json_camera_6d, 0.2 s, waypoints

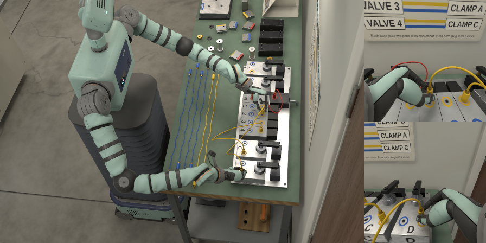R 235 195 1724, 42 -12 90, 88 31 -36, 2, tips 12 29 105, 14 52 106, 6 37 56. L 355 -53 1885, 18 97 15, -98 18 3, 3, tips 13 -28 105, 13 -49 107, 5 -37 56. Base. Camera 1615, -13 -58 -80
{"right": {"position": [0.235, 0.195, 1.724], "rotation": [0.234, -0.943, -0.237, 0.879, 0.309, -0.363], "gripper": 0.002, "thumb": [0.012, 0.029, 0.105], "index": [0.014, 0.052, 0.106], "middle": [0.006, 0.037, 0.056]}, "left": {"position": [0.355, -0.053, 1.885], "rotation": [0.001, 0.154, -0.988, -0.983, 0.181, 0.027], "gripper": 0.003, "thumb": [0.013, -0.028, 0.105], "index": [0.013, -0.049, 0.107], "middle": [0.005, -0.037, 0.056]}, "base": [0.000, 0.000, 0.000]}

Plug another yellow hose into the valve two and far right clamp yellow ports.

{"right": {"position": [0.235, 0.197, 1.726], "rotation": [0.234, -0.943, -0.236, 0.879, 0.309, -0.363], "gripper": 0.000, "thumb": [0.013, 0.035, 0.103], "index": [0.014, 0.047, 0.104], "middle": [0.006, 0.037, 0.056]}, "left": {"position": [0.355, -0.052, 1.888], "rotation": [0.002, 0.154, -0.988, -0.983, 0.181, 0.027], "gripper": 0.000, "thumb": [0.014, -0.035, 0.103], "index": [0.014, -0.042, 0.104], "middle": [0.005, -0.037, 0.055]}, "base": [0.000, 0.000, 0.000]}
